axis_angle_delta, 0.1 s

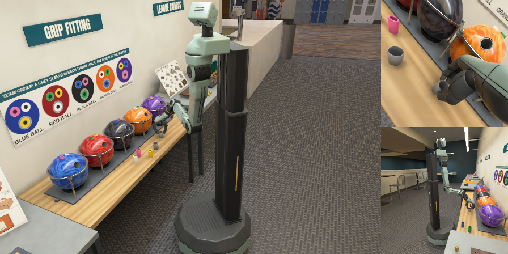R 252 -470 40, 0 0 -100, 92 -38 0, 30, tips 20 32 149, 31 82 150, 8 81 150, -13 48 74. Base. Camera 552 1426 1100, -24 -85 -48, -96 29 -4

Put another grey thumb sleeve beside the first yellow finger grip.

position: 1.2 1.1 2.2; rotation: -0.82 -0.57 0.00 1.1; gripper: 1.5; thumb: 0.0 0.9 -0.2; index: -0.1 -0.4 -0.1; middle: 0.0 -0.4 -0.2; ring: 0.0 0.1 -0.3
base: 0.0 0.0 0.0
